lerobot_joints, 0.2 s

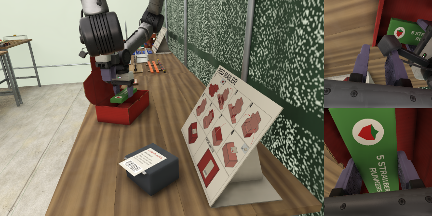R joints 27 14 -108 92 23 -72 -8, 154 0 904, 0 0 -100, 94 33 0, 57. L joints -32 15 -38 125 -8 -91 59, 118 105 1017, 0 0 -100, 33 -94 0, 28. Torso joints 681. Base. Camera -653 741 1277, 57 -72 -39, -80 -60 -4
{"right_j1.pos": 27.3, "right_j2.pos": 14.1, "right_j3.pos": -108.1, "right_j4.pos": 92.4, "right_j5.pos": 22.8, "right_j6.pos": -71.7, "right_j7.pos": -7.8, "right_grip.pos": 61, "left_j1.pos": -31.8, "left_j2.pos": 15.3, "left_j3.pos": -37.6, "left_j4.pos": 125.1, "left_j5.pos": -8.4, "left_j6.pos": -90.9, "left_j7.pos": 58.8, "left_grip.pos": 30, "t1.pos": 681.3, "forward.pos": 0.0, "left.pos": 0.0, "turn_left.pos": 0.0}

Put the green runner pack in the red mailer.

{"right_j1.pos": 25.2, "right_j2.pos": 11.7, "right_j3.pos": -108.1, "right_j4.pos": 82.7, "right_j5.pos": 22.4, "right_j6.pos": -65.1, "right_j7.pos": -10.0, "right_grip.pos": 58, "left_j1.pos": -31.8, "left_j2.pos": 15.3, "left_j3.pos": -37.6, "left_j4.pos": 125.1, "left_j5.pos": -8.3, "left_j6.pos": -90.9, "left_j7.pos": 58.8, "left_grip.pos": 30, "t1.pos": 681.4, "forward.pos": 0.0, "left.pos": -0.1, "turn_left.pos": 0.0}
